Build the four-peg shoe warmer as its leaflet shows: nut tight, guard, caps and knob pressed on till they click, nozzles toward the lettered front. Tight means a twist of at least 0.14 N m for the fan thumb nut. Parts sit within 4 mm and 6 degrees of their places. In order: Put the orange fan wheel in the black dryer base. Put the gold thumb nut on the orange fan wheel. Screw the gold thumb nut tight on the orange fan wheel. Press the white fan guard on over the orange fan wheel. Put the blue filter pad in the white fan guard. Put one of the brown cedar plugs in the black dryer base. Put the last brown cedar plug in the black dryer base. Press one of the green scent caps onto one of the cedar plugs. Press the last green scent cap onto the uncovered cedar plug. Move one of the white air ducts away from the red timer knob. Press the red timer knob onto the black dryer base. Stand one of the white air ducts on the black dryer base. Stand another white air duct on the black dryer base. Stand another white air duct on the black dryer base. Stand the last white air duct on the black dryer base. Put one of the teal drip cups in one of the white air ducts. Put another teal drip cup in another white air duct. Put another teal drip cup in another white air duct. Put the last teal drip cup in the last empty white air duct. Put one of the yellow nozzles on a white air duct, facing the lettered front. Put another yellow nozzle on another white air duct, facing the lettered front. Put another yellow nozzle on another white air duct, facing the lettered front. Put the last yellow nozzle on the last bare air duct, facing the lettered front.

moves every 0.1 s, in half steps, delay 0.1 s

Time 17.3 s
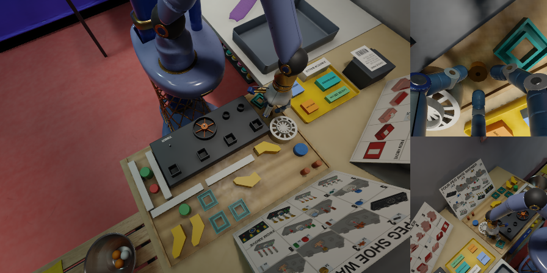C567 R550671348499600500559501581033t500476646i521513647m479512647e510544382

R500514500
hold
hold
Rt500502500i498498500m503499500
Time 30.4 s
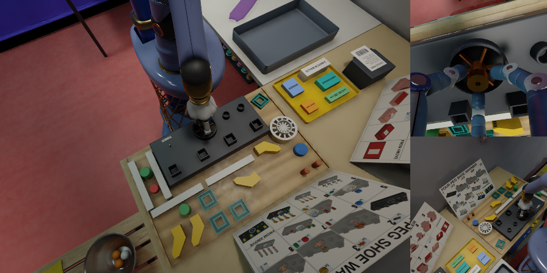C567 R487656330500600496599499486034t500475647i522512646m478512647e478530384

R500500500498392502500
R500500498498392502500
R500500500497392505500
R500498500497390505500
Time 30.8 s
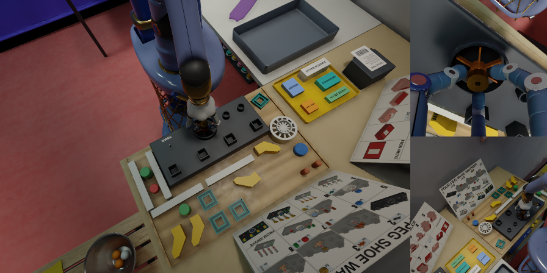C567 R487656330501600496578501563034t500475647i522512646m478512647e475530382

R498498500499390504500
R498500500499392504500t500501500m501500500e500500498
R500500500499418504500t500506500i496498500m505497500
R502500500498464502500
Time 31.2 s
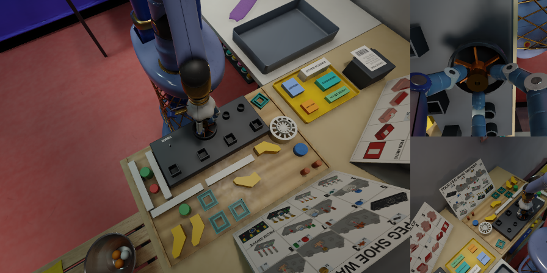C567 R487656330501600496509504600033t500476647i522512646m479512647e473530382

R500500498500492500500t500506500i496498500m505497500
Rt500500499i496498500m505497499
Ri496498500m501500499
Rt500503499i499499500m503498499
Rt500509498i495497497m508495497
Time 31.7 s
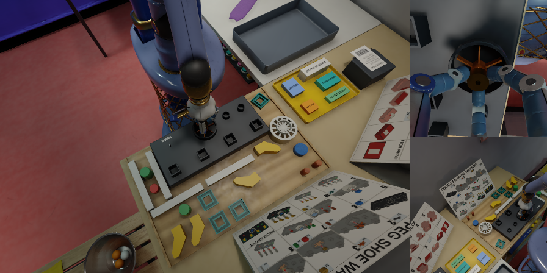C567 R487656330501600496500504600025t500478647i517510647m482510647e474530382

Rt500511496i491495495m512493494
Rt500510496
R498500502
hold
Ri490495495m511493494
Rt500511495i489494494m513492493
R500500502500530498500t500512494i487493493m515491492
R500500502502574498500
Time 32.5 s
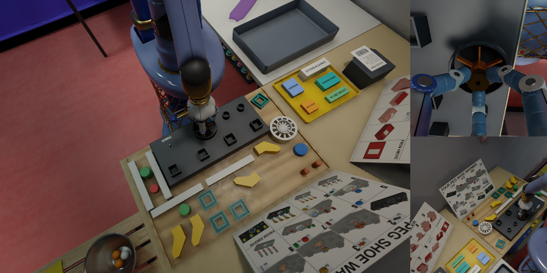C567 R487656329501600496500504600022t500481647i516509646m483510647e473530382

R498500502501600496500t500512495
R500500502501608496500
R500500502503610495500
R500500500503610495500
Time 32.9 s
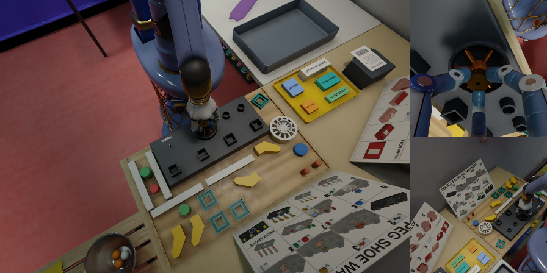C567 R487656330501600496562503578022t500481647i516509646m484510647e475530383

R500500502501610496500
R500500502501610496500e517502506
R500500502503608495500m514490492
R500500502503610495500
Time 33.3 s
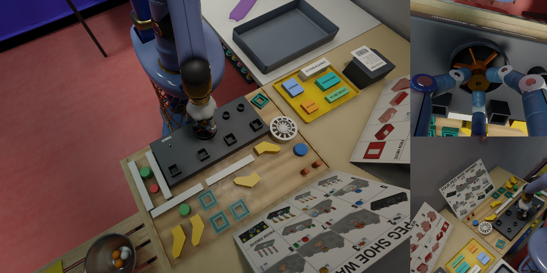C567 R487656329500600496600500507022t500481647i516509646m483510647e477530383

R500500502501610496500
R500500502501610496500
R500500502503610495500e523504505
R500502502503610495500
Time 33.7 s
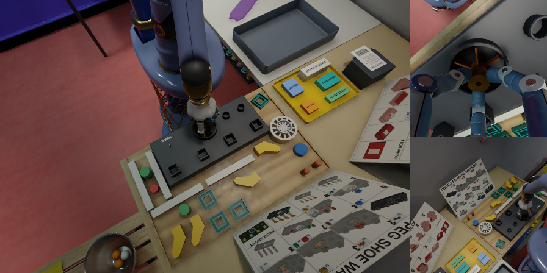C567 R487656329500600496573497431022t500482646i516510646m483510647e480530384

R502502502501610496500
R500502502501610496500e527506508
R500502502501608496500
R502502502501608496500
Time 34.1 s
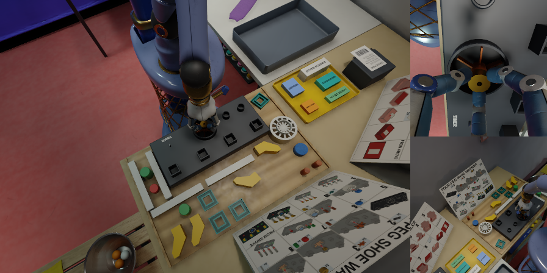C567 R487656329500600497498497400022t500482646i516510646m483511647e486532386

R500502502503610495500e540514509
R500502502503610495500
R502502502501610496500
R502502502501608496500e552522511
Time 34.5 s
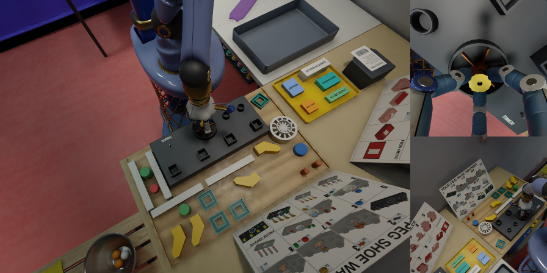C567 R487656329501600497425498434022t500483646i517510646m484511646e494534388

R502504502503610495500
R503504504504610497500
R501504504504608497500
R503504504503610495500t500510496i485493493m512488493
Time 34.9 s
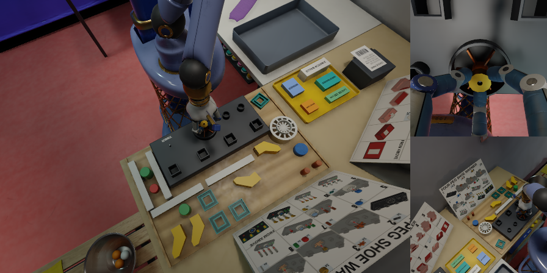C567 R487656329501600497401501511022t500482646i518510646m485511646e505539390

R503504504503610495500
R503504504504610497500e560546508
R503504504504608497500
R502504502504610497500i483495492m510489494
